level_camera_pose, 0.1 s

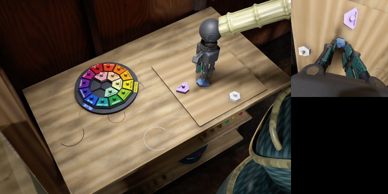R 209 1097 918, 0 100 0, -47 0 88, 28. Base. Camera 1188, -3 81 58, 100 4 0
R552774479500600500453500588028 B500500500

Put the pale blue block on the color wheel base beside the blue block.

R552776480500600500453500588028
